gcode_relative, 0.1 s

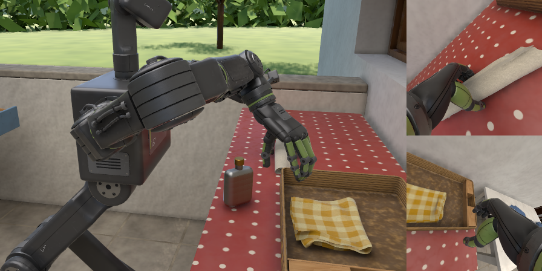R 430 -175 235, -1 -1 -100, 89 -45 -1, 70, tips 15 4 124, 21 89 126, 4 89 125, -13 90 121, -28 92 108. L 459 461 19, 2 -1 -100, -100 2 -2, 69, tips 15 -4 125, 21 -89 126, 4 -87 125, -13 -88 122, -27 -82 109. Base. Camera 384 -926 565, -16 93 -33, 98 17 1

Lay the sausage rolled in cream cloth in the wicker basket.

T1 G91 G1 X0.0 Y0.0 Z0.0 A0.0 B0.0 C0.0 S70.1
T2 G91 G1 X0.0 Y0.0 Z0.0 A0.0 B0.0 C0.0 S62.4
T2 M100 (middle) 0.0 1.2 0.0
T2 M100 (ring) 0.0 0.9 0.0
T2 M100 (little) 0.1 1.7 0.1
